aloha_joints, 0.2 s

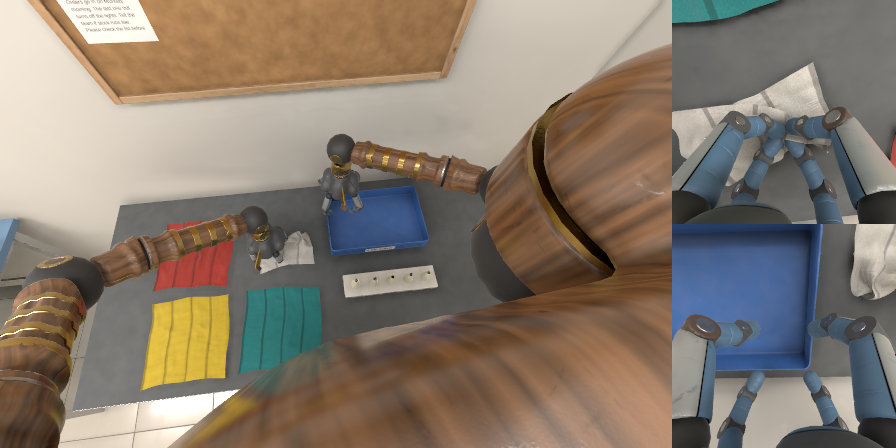R joints 70 48 -110 101 45 -83 18, 558 -291 943, 0 0 -100, 92 39 0, 89, tips 0 -54 179, 54 0 179, 0 55 179, -54 0 179. L joints 22 55 -120 81 53 -59 1, 536 2 834, 3 -1 -100, -19 98 -2, 10, tips 0 16 173, 11 0 171, 1 -13 172, -13 1 172. Torso joints 638. Base. Head -28 64. Camera 92 -31 1861, 38 -20 -90, -46 -89 0
[0.387, 0.958, -2.093, 1.420, 0.917, -1.038, 0.010, 0.05, 0.000, 0.016, 0.173, 0.011, 0.000, 0.171, 0.001, -0.013, 0.172, -0.013, 0.001, 0.172, 1.224, 0.842, -1.912, 1.755, 0.782, -1.446, 0.313, 0.46, 0.000, -0.054, 0.179, 0.054, 0.000, 0.179, 0.000, 0.055, 0.179, -0.054, 0.000, 0.179, 0.638, 0.000, 0.000, 0.000, -0.480, 1.119]

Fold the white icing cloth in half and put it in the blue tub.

[0.387, 0.957, -2.093, 1.419, 0.916, -1.035, 0.010, 0.00, 0.000, 0.008, 0.169, -0.002, 0.000, 0.163, 0.000, 0.002, 0.163, 0.002, 0.000, 0.163, 1.225, 0.842, -1.912, 1.756, 0.783, -1.446, 0.313, 0.46, 0.000, -0.054, 0.179, 0.054, 0.000, 0.179, 0.000, 0.055, 0.179, -0.054, 0.000, 0.179, 0.638, 0.000, 0.000, 0.000, -0.480, 1.119]
